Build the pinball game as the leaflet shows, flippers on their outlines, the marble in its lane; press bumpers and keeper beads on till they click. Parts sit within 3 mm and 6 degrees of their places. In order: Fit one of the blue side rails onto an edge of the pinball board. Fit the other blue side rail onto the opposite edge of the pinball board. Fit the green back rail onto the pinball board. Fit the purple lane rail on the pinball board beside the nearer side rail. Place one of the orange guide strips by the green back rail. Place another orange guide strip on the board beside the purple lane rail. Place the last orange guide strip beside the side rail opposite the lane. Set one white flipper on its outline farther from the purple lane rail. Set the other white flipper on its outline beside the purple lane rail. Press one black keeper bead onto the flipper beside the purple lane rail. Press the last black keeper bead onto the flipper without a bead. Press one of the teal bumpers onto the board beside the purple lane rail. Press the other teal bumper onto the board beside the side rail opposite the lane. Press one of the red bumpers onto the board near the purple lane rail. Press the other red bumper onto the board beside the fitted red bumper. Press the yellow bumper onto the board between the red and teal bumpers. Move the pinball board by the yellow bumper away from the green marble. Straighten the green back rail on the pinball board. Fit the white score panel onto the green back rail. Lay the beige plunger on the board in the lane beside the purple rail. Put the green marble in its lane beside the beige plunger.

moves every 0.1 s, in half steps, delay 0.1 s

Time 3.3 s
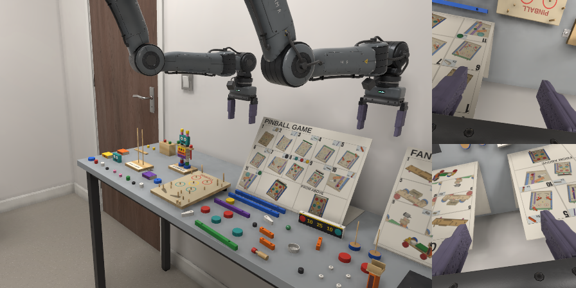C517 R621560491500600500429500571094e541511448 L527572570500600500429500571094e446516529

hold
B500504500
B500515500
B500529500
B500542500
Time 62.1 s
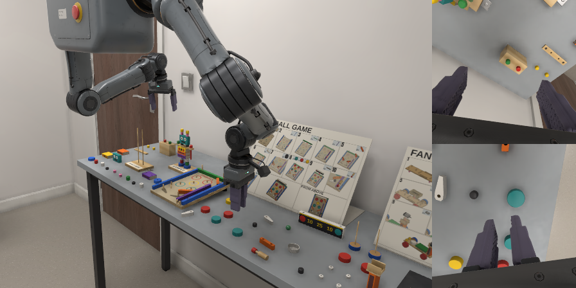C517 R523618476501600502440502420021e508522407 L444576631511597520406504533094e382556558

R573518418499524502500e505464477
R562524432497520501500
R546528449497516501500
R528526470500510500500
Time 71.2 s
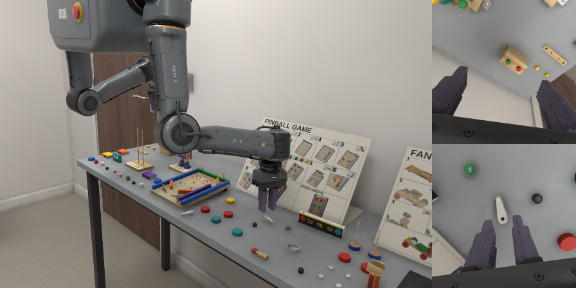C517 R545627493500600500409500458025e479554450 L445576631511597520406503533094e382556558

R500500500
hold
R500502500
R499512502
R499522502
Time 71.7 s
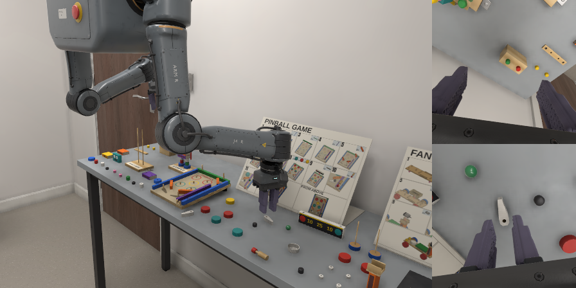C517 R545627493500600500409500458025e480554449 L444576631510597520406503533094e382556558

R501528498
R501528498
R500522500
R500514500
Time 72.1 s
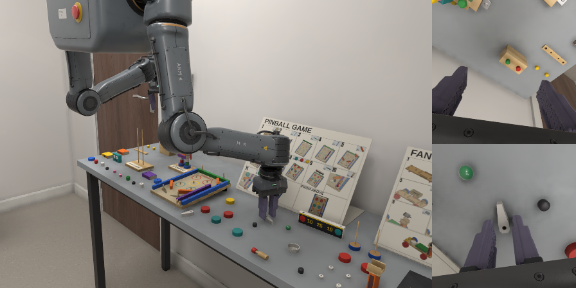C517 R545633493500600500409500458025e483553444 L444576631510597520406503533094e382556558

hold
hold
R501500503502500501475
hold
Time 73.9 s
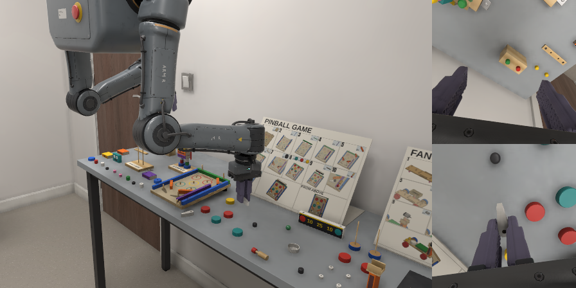C517 R524623504501600501409502458013e467554448 L444576631510597520406503533094e382556558

R393492553503500499500
R392494555
R390496554503500499500
R390498554504500498500
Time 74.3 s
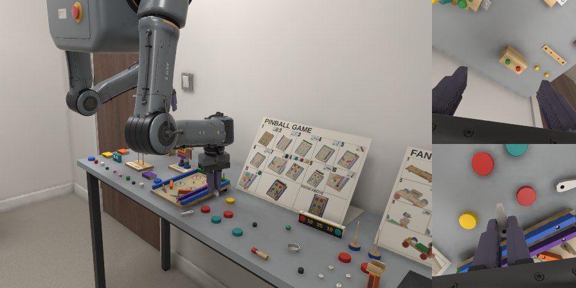C517 R500621516503600502409503458013e466552438 L444576631510597520406503533094e382556558

R393500553
R393500553503500499500
R393502553
R402506547503500499500
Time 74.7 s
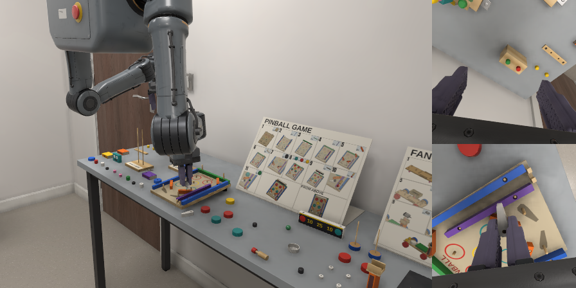C517 R475621528505600504409506458013e479551438 L444576631510597520406503533094e382556558

R417506542
R436508533
R460510522
R482510510
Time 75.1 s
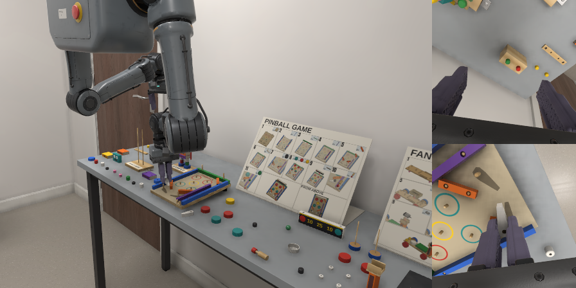C517 R458623536505600505409506458013e484554449 L444576631510597520406503533094e382556558

R495508504
R499506502
R499502502
hold
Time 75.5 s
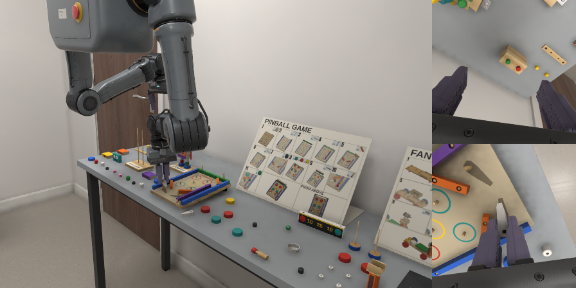C517 R457624537505600505409506458013e485554452 L444576631510597520406503533094e382556558

hold
R500502500
R499506502501498498500
R499508502
R502508501
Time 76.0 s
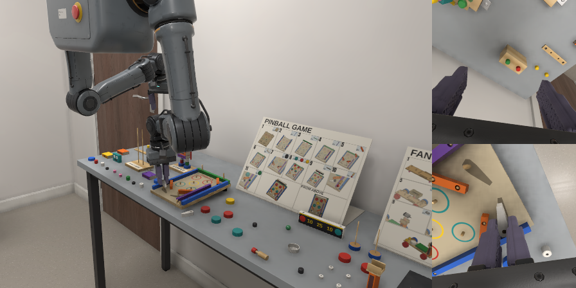C517 R457625537505600506410507458013e486554452 L444576631510597520406503533094e382556558

R500510500
R500510500
R502510501
R502510501
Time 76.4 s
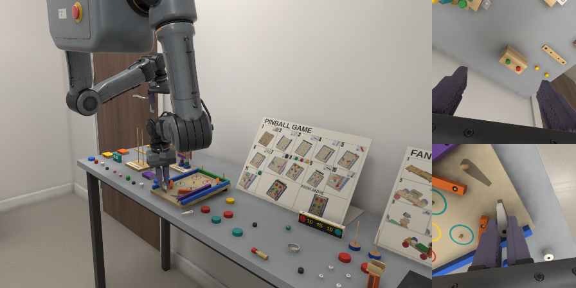C517 R457627537505600506410507458013e487554453 L444576631510597520406503533094e382556558

R500508500
R500508500
R500510500
R500510500
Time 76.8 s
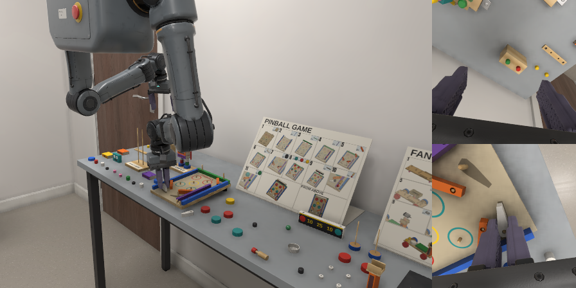C517 R457629537505600505410507458013e487554454 L444576631510597520406503533094e382556558

R500508500
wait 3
R500500500500500500510
R500500500500500500504
hold
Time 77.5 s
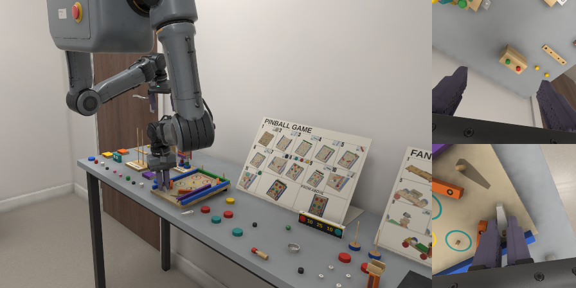C517 R457631537505600506410507458013e488554454 L444576631510597520406503533094e382556558

hold
hold
hold
R500492500
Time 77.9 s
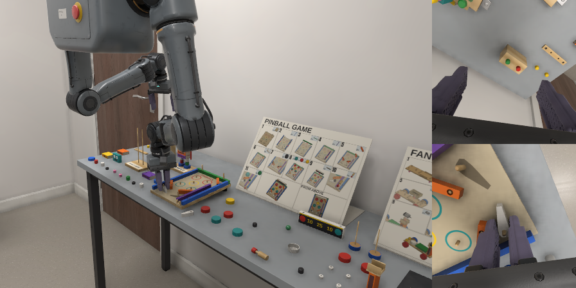C517 R457631537505600506410507458017e488554454 L444576631510597520406503533094e382556558

R500478500
R506468487498486499500
R519464467496462500500
R532468449496442500508
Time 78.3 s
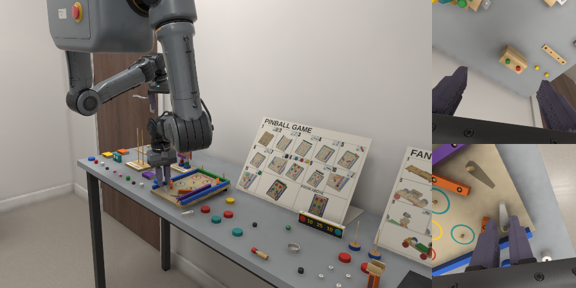C517 R458625535505600505414507450017e487554452 L444575631510597520406503533094e382556558

R541480438494428498500
R545490436494422498500
R545496436496420500500
R546500434496420500500
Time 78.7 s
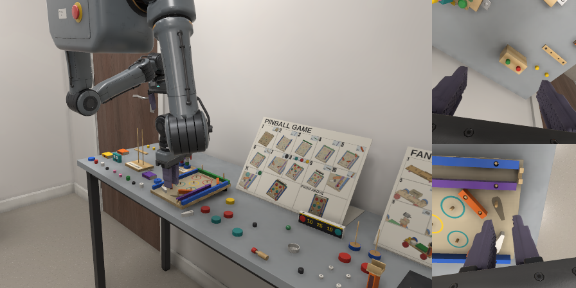C517 R467621522503600504454505411025e486551440 L444576631510597520406503533094e382556558

R548504436494422501500
R546506439494424501500
R543510440496424500500
R540514445497434501500
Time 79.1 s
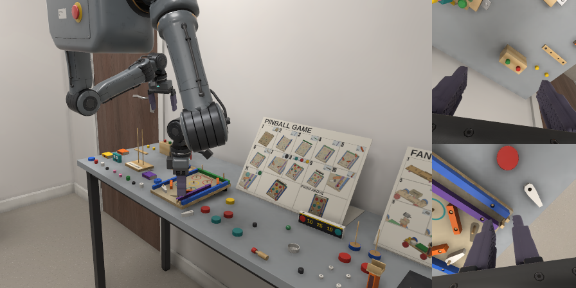C517 R477622508501600502513502401025e496546432 L444576631510597520406503533094e382556558

R533518455496446502500
R520518468498460503500
R509518482499476502500
R505514492500490500500
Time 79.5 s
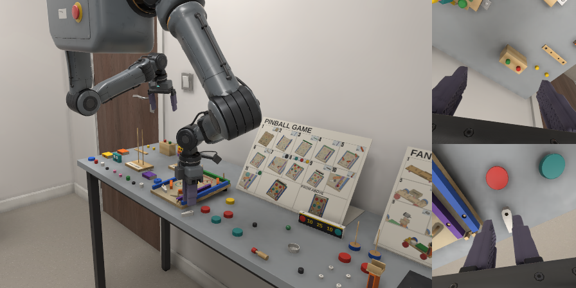C517 R484626499500600500549500413025e512537428 L444576631510597520406503533094e382556558

hold
R502500501500500500500
R500500500
hold
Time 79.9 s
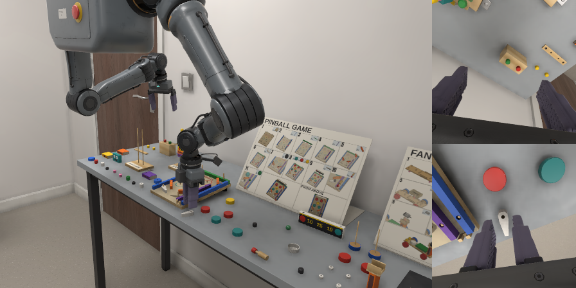C517 R484627498500600500551500414025e513536428 L444576631510597520406503533094e382556558

hold
R500512500
R499522502500502500500
R499528502
R500530500
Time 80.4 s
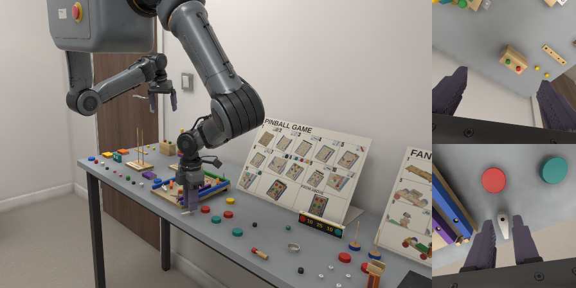C517 R484629498500600500550500414025e513536428 L444576631510597520406503533094e382556558

R501522498
R500512500
R500506500
hold
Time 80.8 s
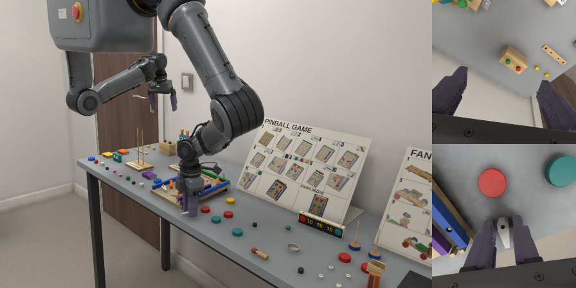C517 R484634498500600500550500414025e513536429 L444576631510597520406503533094e382556558

hold
R500500500500500500475
R500500500
hold
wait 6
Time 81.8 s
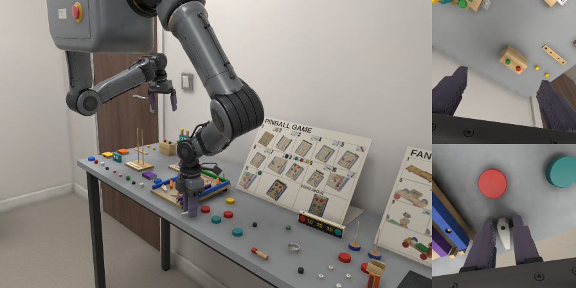C517 R484635498500600500550500414023e513536429 L444576631510597520406503533094e382556558

hold
hold
hold
R500486500
R498470503500504500500
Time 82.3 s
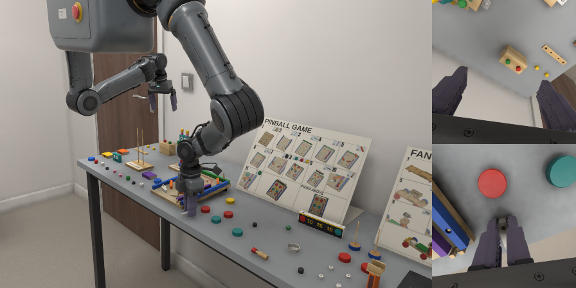C517 R484634498500600500550500414013e513536429 L444576631510597520406503533094e382556558

R489452517501520498500
R479442537501540498500
R470456555504560498500
R466474566505572496500
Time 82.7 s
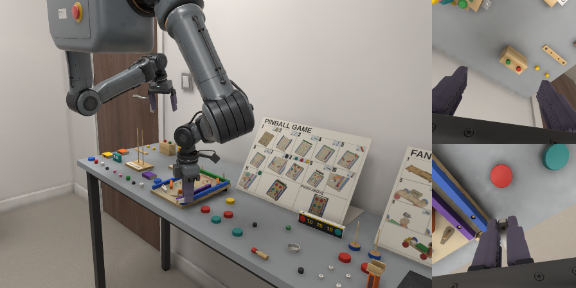C517 R481623504501600502530501405013e508539429 L444576631511597520406503533094e382556558

R463486566504576498500
R465496563506572499500
R472502551506560499500
R482506540506546499500
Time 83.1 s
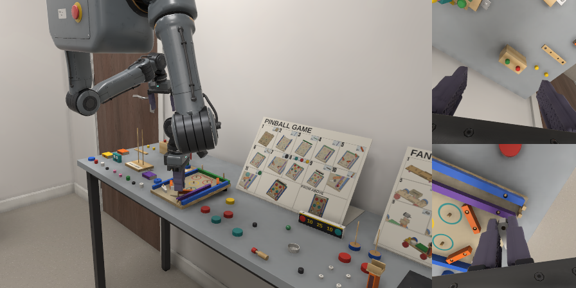C517 R473621518504600504475505403013e491549435 L444576631510597520406503533094e382556558

R488510526503528499500
R497512512503512499500
R498510503
R502506501500500500500
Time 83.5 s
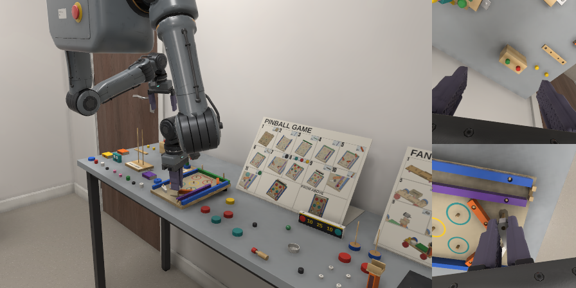C517 R471624523505600505458507410013e492550439 L444576631510597520406503533094e382556558

hold
hold
hold
hold
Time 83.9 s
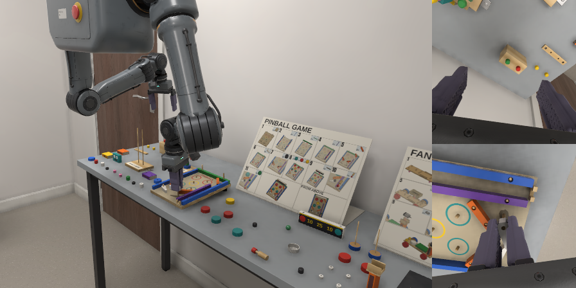C517 R471624523505600505458507410013e493550440 L444576631510597520406503533094e382556558

R500502500
R501504498
R501508498
R500510500
R500510500
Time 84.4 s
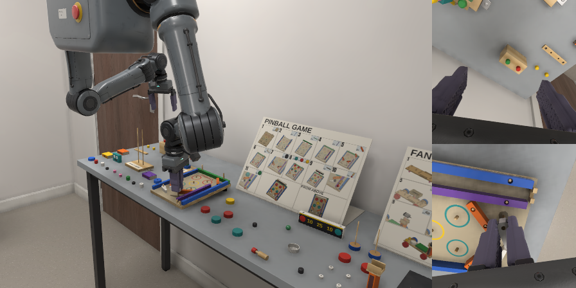C517 R471625523505600505458507410013e494549440 L444576631510597520406503533094e382556558

R502510501
R500510500
R500510500
R500510500
